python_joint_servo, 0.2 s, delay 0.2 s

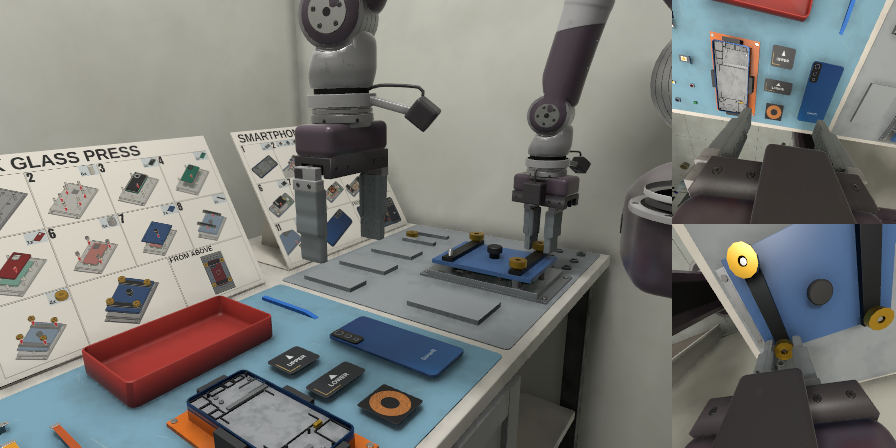R joints -7 1 59 106 -1 14 -73, 318 -159 60, 1 0 -100, 99 -16 1, 25. L joints 21 25 -6 128 0 32 -20, 369 308 175, 1 0 -100, 2 -100 0, 88. Torso joints 799. Base. Camera 38 686 322, 65 -72 -25, -75 -66 -4
right.servo_j([-0.118, 0.011, 1.027, 1.855, -0.016, 0.240, -1.273])
right.gripper.move(0.025)
left.servo_j([0.370, 0.444, -0.105, 2.240, 0.007, 0.552, -0.357])
left.gripper.move(0.088)
torso.move(0.799)
base.move(0.000, 0.000, 0.000)

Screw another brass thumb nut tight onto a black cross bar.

right.servo_j([-0.116, 0.017, 1.015, 1.869, -0.004, 0.226, -0.435])
right.gripper.move(0.016)
left.servo_j([0.370, 0.445, -0.104, 2.240, 0.008, 0.551, -0.357])
